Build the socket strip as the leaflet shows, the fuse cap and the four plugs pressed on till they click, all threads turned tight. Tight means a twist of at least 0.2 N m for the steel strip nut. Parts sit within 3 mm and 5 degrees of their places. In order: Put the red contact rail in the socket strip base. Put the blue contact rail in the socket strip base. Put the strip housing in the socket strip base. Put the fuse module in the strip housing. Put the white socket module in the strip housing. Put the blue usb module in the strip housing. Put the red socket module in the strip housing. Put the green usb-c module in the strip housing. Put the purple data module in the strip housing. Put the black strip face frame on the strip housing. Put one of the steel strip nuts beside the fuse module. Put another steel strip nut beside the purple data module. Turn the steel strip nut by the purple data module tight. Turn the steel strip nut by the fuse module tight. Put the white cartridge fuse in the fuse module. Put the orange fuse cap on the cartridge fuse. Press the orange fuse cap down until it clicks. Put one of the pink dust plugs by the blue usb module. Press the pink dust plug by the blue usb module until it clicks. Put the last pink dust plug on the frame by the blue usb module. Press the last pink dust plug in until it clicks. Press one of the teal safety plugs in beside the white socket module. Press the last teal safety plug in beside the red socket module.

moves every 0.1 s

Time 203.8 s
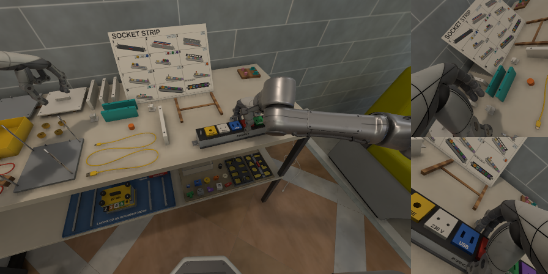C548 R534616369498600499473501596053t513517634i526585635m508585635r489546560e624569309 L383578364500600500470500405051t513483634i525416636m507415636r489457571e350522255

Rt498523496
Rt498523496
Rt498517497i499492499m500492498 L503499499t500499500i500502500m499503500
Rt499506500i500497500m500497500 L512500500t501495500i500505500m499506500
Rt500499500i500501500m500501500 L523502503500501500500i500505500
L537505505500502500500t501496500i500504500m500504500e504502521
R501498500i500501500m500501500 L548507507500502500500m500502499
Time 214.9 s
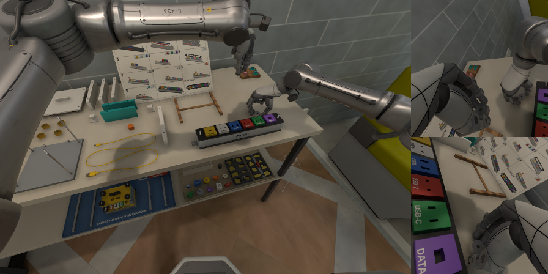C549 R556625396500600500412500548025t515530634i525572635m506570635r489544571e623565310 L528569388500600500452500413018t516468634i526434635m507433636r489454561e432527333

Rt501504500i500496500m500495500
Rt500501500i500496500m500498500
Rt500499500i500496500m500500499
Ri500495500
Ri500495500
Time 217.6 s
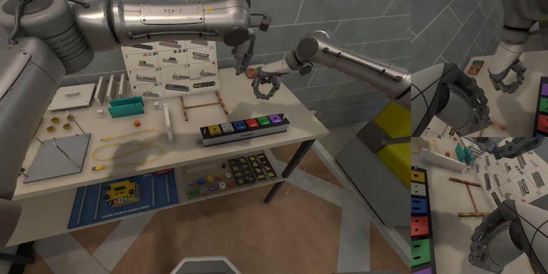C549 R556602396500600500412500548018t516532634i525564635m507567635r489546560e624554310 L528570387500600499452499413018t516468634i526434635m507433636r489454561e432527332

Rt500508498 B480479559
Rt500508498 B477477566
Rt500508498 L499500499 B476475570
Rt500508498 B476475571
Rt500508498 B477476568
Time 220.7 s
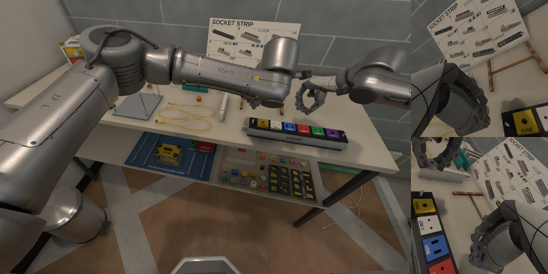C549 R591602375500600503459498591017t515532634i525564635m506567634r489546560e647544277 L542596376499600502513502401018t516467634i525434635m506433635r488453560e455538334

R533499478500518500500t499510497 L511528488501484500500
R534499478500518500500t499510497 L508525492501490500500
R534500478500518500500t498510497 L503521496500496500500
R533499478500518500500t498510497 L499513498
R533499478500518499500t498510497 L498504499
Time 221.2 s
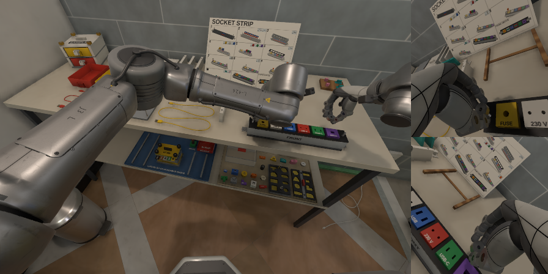C548 R610602363501600503493497600017t516532634i525564635m506567634r489546560e650534260 L545608373499600502526503404018t516467634i525434635m506433635r488453560e464547332

R533500478501518499500t498510497
R532502478501518500500t498510497
R523509484500513500500t498510497
R510517493t498510497
R502515498t498510497
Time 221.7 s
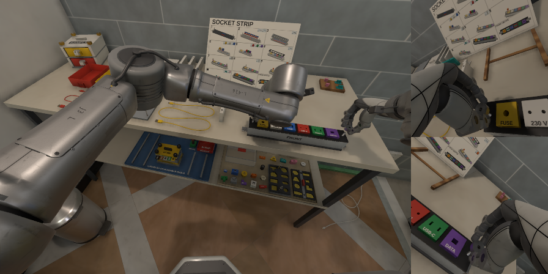C548 R622607356502600503515497599017t516532634i525564635m506567634r489546560e650526251 L545607374499600502526503404018t516467634i525434635m506433635r488453560e464547332

R499506499500501500500t498510497
Rt498510498
Rt498510498
Rt497510498
Rt497510497i500496499
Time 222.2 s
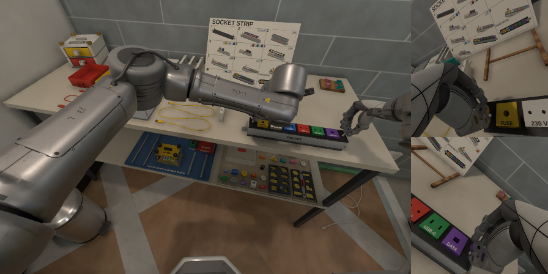C548 R622608356501600503515497599017t515532634i525564635m506567634r489546560e650527251 L545607374499600502526503404018t516467634i525434635m506433635r488453560e464547332

Rt497510497 L499500499
R499501500499500500500t497510497 L499502499
R499503500t497510497 L499504499501500499500
R500503499t497510497 L499505499
R500502498t497510497 L499503499
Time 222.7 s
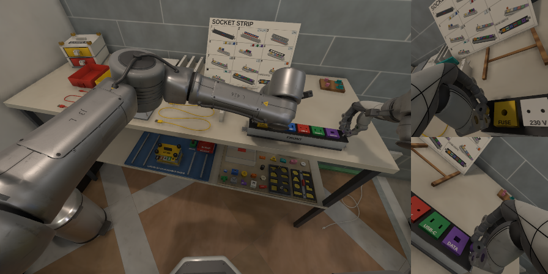C548 R622609356501600502515498599017t515532634i526564635m506567634r489546560e651528252 L545610374499600503526503404018t516467634i525434635m506433635r488453560e463548332

R499501499500500500500t497511497 L499501499
R499500499t497511497 Lt502492498i500502499m500507497
Rt497510498
Rt497510498 Lm500506498
Rt497511497m501495498 Li500501500
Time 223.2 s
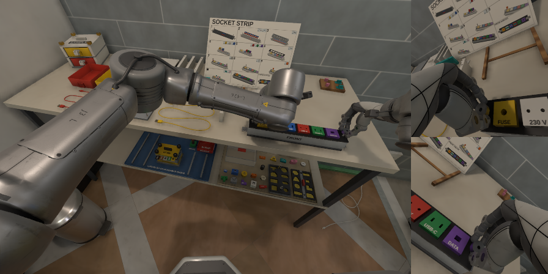C548 R622610356501600502515498599017t515532634i526564635m506567634r489546560e651529252 L545610374499600503526503404018t516468634i526434635m506433635r488453560e463549332

Rt497511497
R499502499t497511497 L499501499
R499505499t497510497 L499505499
R499505499t497510497 L499505499
Rt497510497 Li499503499m500507497
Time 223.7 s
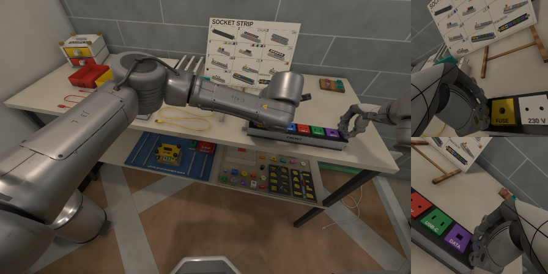C548 R622612356501600502515498599017t515532634i526563635m507567634r489546560e651530253 L545612374499600503526503404018t516468634i526434635m506433635r488453560e464550332

Rt497510497i499497499 Lt502490498
Rt497509498m499495499
Rt497508498i499498499m499496499 Lt502491498
Rt499504499i500499499m500498499 Lt501496499i500501500m500503499
Rt500500499i501500500m501500500 Lt500500499i500499500m500499500
Rt500499500m501501500 Lt500501500
Ri500501500 Li500499500m500499500
Rt500499500i499502500m500501499 Lt500501500i500499500m500499500
Rt500499500i500503500m500502500 Lt500501500i500498500m500498500
Rt500497500i500504500m500503500 Lt500503500i500497500m500497500
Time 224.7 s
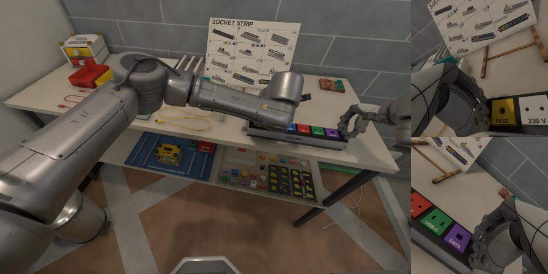C548 R622612356501600502515498599022t515529634i526566635m508569634r489546560e651530253 L545612374499600503526503404023t515471634i525432635m507431635r488453560e464550332

Li500497500
Rt500499500i500503500r500499502 Lt500501500i500497500m500498500r500501503
Rt500501500i500504500m499501500r500499506
Rr500499506
Rm500501500r500499506
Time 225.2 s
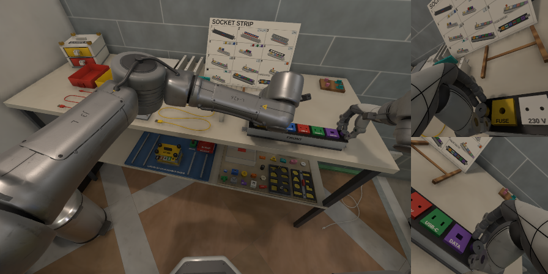C548 R622612356501600502515498599027t515528634i526572635m507572635r489545565e651530253 L545612374499600503526503404028t515472634i525428635m507428635r488454563e464550332

R495498507499500500500r500498505 L509498495499500500500e511497496
R489496517498499501500 L521497491497500500500
R486497503498499501500 L515498503
R486499478499500500500t501507499r500500501 L497500523
R504497471t501505499 L477498520500500499500m500503499
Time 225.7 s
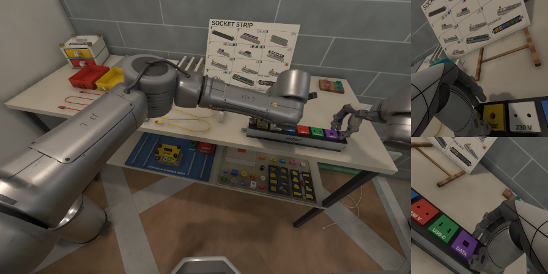C548 R617613356500600500515500599030t515528634i526575636m507572635r489543570e650532254 L549613376499600500526500403039t513483635i525428635m507427635r488454563e468551331

R531498480t500502500i499497500 L464499505t502488499e468498509
R534501502t500500501i498489498m498492498 L472500485t503483498
R516500525t500499500i498489498m498491498 L490499467t503482498
R493499528t500499500i498491498m499499500e503529526 L517499474t501492499m500499500r500501501
R473499516i500499501e501522522 L538500497t500501500r501502504
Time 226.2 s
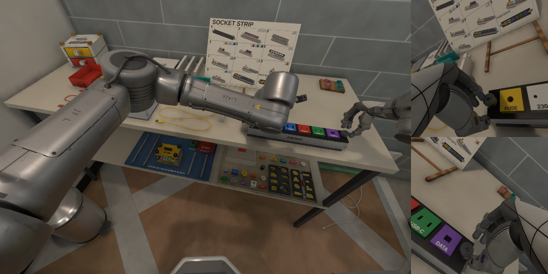C548 R627612360500600499515501599032t514523635i525570634m506571635r489543571e651532255 L543611370500600501527501404027t516467634i525421636m507428635r488454563e461549333

R467499494i500502501 L531500516t499504500
R475498474t503516499i501503501 L505499527i500506499m501508498
R502498470t502510499 L478498522t500497500i501500500m500501499r500501505e484498504
R531499481t500502499 L465499506t502483498i500501500m500499499r500500503
R534501502t500499500i499489498 L472499485t503475496i499503499m500501499r500499499
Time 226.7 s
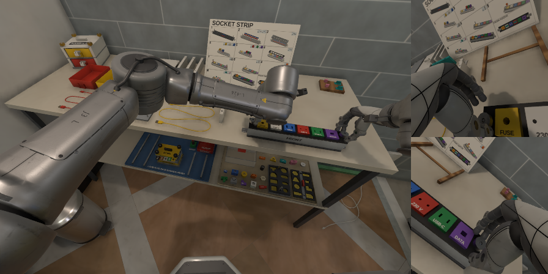C548 R624612352501600500515500599033t515531634i527581637m507579637r489543571e650526250 L543613377500600499526500403041t513483635i526428635m507426635r489457570e462550333

R516501525i498488497m500492498 L490499467t503475496m500503499r500500497
R492500528i498491498m500498500 L516499475t501488497r500500497e517500497
R473499516t500499500i499500500m501500500 L538500497t498508502i501497501m500500501r500501504e543500490
R468498494t501506499i500503501m500501500 L532500515i501504500e537502490
R477497474t503516498 L505499527t498510502i501505499e513501497
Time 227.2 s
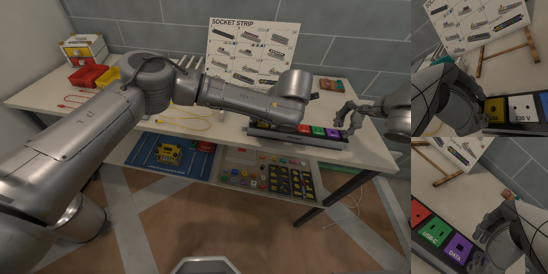C549 R619612359500600499515501599033t514522635i525571635m507572635r489543571e651533256 L550611373499600500526500404026t516467633i525427635m507424636r489457571e469549331

R502498470 L478500521t499506501i500501500m500505499
R530499481t500502500 L464501504m500501500
R533501502t500499501i499489499m499493499 L470501483
R515499525i499488498m499493499 L487500467t502488499e487500503
R492499529t500499500i499491498m500499500 L515500475t501494499e517499497
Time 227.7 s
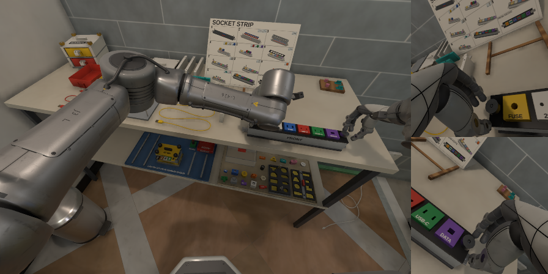C548 R627611355500600500515500599028t515529634i526574636m507573635r489543571e651529253 L540612373500600500526500404032t514475635i526428635m507428635r489457572e458549334

R474500516i500500499 L538500498e543501490
R469499494i500503501 L531499516t500499500
R476497474t503516498i500503501 L505498527i500506499
R502498470t502510499 L478498521i500501500m500505499
R530499481t500502500 L464499506t502488499m500501500
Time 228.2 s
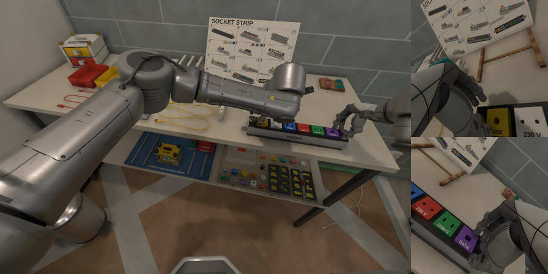C548 R617610354501600500515500599033t515529634i526580637m507576636r489543571e650528252 L548610377499600499526499403041t513485635i526428635m507427635r489457572e465548332

R534501503t500499500i499489498 L472500485t503483498i500499500e475498507
R516500525t500498500i499488497m499491497 L491499467t503481498
R493500528i499492498m500498499 L517500474t501493499
R473500516i500499500r500500501 L538501497t500501500
R468499495i500502501m500501501 L530500516t499504501i500508499
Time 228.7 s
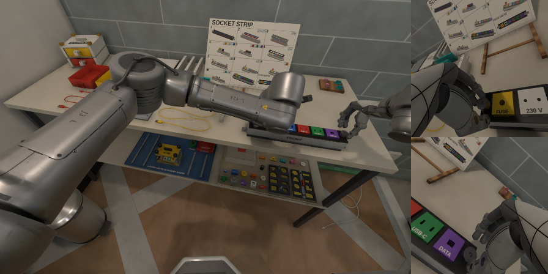C548 R623612361500600499515501599039t513516635i525570634m507572635r489543571e651534257 L547612371499600501527501404030t516468634i526423636m505420637r489457572e466550332

R476498474t503515499i500503501 L505500527i500506499e513500497
R502497470t502509499 L479499522i500501500m501505499e485497504
R530499481t500502500 L465499506t502489498m500501499
R534501503t500499500i499488498m499492498 L472499485t503483498
R517501525m499490497 L490500467t503482497m500499500
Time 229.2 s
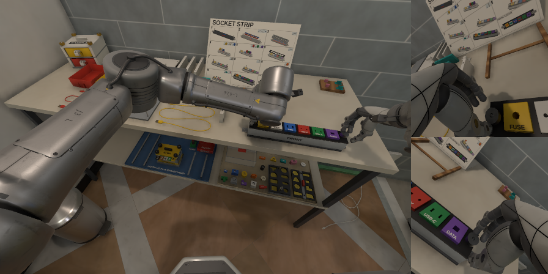C548 R627612353500600500515500599030t515530634i527577636m507574636r489543572e651527250 L540612375500600500526500403030t514474635i526428635m507428635r489457572e459549333

R494500528i499492499m500498499 L517500475t501493499
R474500516i500499500 L538499497t500501500e543500490
R467499494i500502500 L531499515t499504501e536498490
R475497474t503516499m500501501 L504499527i500506499m501508498
R502497470t502510499 L477499522i500501500m500505499
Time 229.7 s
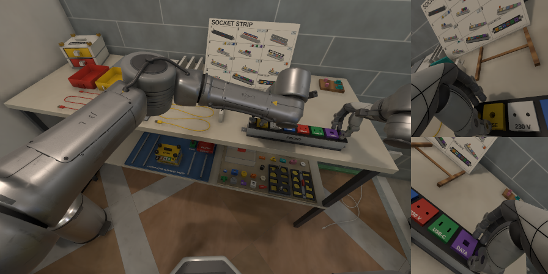C548 R617612356501600500515500599030t515528634i526576636m507572635r489543572e650533254 L549612376499600499526500403038t513481635i526428635m507426635r489457572e468549331

R530499481t500502500i500497500 L464499506t502489499m500501500
R534502502t500499500i499489499m499493498 L473500485t503483498i500499500
R518502525t500498500i498492499m499490497 L491500468t503482497e491499503
R494500529i498492499m500498499e504531523 L518500475t501494499
R474499516t500499500i500499500e501523523 L538499497t500501500
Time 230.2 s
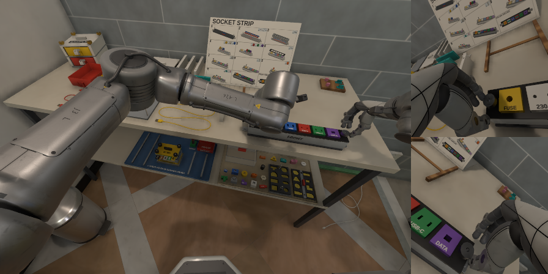C548 R627611360500600499515501599032t514524635i525571635m507572635r489543572e651532255 L543611370500600501527501404027t516467633i525421636m507428635r489457572e461548333

R467498494i500501500m500501500 L530499515t499504501i500507499
R474498473t503516498 L503499527i500505499
R502498471t502510499i500501500 L477499522i500501500m500505499
R530500482t500502500 L465500506t502489499m500501500
R528503497i499489498m499493499 L480501494t503483498
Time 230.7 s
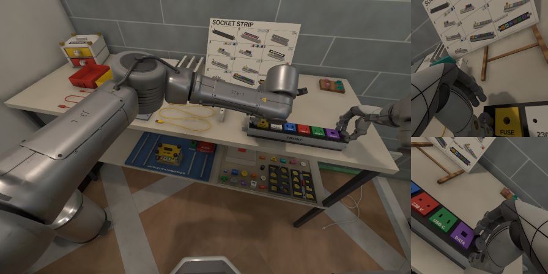C548 R623611352501600500515500599033t515531634i527581637m507580637r489543572e650526250 L543612377500600499526499403040t513484635i526428635m507428635r489457572e462550333

R501503511t500498500i499489498m499491498 L504502487t503482498
R490503513i498488498m500498500 L514501489t503486498
R494501507t500499500 L508500495t502489498
Ri500501500m500501500
Ri500504501m500501500
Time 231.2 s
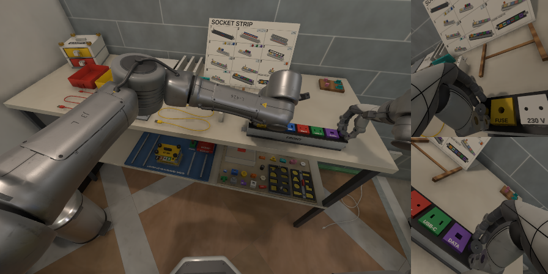C548 R622613356500600499515501599026t515529634i525569635m507572635r489543572e650531253 L545613374500600500526500403024t516468634i525428635m507428635r489457572e463550332

Lt501496499
Lt501497499
hold
R499500499 Lt500498499
Lt500498500
